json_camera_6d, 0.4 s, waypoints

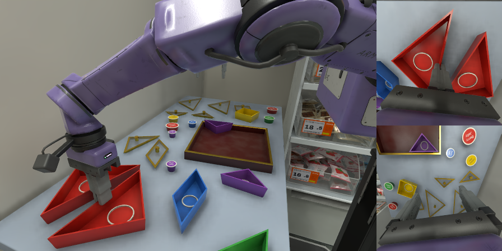R 92 -210 869, -1 92 40, -100 -5 8, 94. L -181 149 446, 7 93 36, -87 -12 48, 2. Base. Camera 355, 1 -92 -40
{"right": {"position": [0.092, -0.210, 0.869], "rotation": [-0.096, 0.399, -0.912, -0.995, -0.052, 0.082], "gripper": 0.094}, "left": {"position": [-0.181, 0.149, 0.446], "rotation": [-0.496, 0.343, -0.798, -0.866, -0.124, 0.485], "gripper": 0.002}, "base": [0.000, 0.000, 0.000]}

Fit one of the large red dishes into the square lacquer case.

{"right": {"position": [0.092, -0.210, 0.869], "rotation": [-0.096, 0.399, -0.912, -0.995, -0.052, 0.082], "gripper": 0.094}, "left": {"position": [-0.176, 0.111, 0.438], "rotation": [-0.495, 0.344, -0.798, -0.866, -0.124, 0.484], "gripper": 0.000}, "base": [0.000, 0.000, 0.000]}
